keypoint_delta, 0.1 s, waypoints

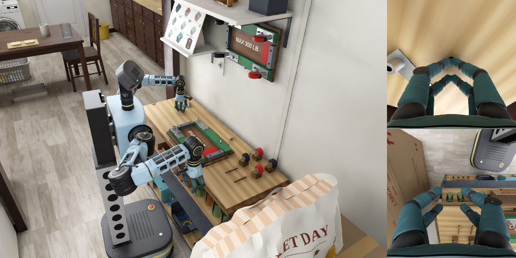R 7 967 964, 1 100 0, -51 0 86, 33, tips 19 -25 131, 19 25 131, -19 25 131, -19 -25 131. L -81 1097 1839, 0 100 0, -50 0 -87, 0, tips 19 7 131, 19 -8 131, -19 -6 131, -19 6 131. Base. Camera 1129, 0 57 82, 100 -1 0

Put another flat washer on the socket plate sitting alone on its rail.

R500500499502500497497500505t500499500i500500500m500500500r500500500 L541460429501500495498500506t500494497i500509496m500507497r500492496 B500500500
